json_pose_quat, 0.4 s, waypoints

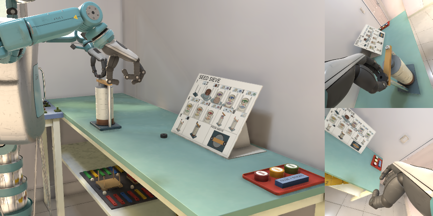R 411 -401 1099, 0 0 -100, 100 0 0, 21, tips 16 21 106, 17 72 107, 6 44 74. L 407 495 1022, 0 2 -100, -78 62 1, 25, tips 15 -27 124, 24 -68 125, 7 -66 126. Base. Camera 251 -1492 1273, 24 95 -21, 97 -24 0
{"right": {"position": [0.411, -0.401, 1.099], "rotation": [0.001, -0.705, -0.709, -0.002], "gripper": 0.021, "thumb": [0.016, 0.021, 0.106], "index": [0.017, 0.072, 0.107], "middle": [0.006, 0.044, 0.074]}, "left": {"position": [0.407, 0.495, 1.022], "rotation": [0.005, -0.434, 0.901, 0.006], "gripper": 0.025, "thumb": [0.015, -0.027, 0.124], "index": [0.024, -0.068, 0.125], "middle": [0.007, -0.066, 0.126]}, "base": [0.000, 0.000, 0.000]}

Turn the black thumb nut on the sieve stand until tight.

{"right": {"position": [0.410, -0.400, 1.099], "gripper": 0.022, "thumb": [0.016, 0.021, 0.107], "index": [0.016, 0.072, 0.107]}, "left": {"position": [0.406, 0.495, 1.021], "rotation": [0.001, -0.024, 1.000, 0.003], "gripper": 0.010, "thumb": [0.016, -0.037, 0.121], "index": [0.023, -0.061, 0.124], "middle": [0.007, -0.060, 0.124]}}
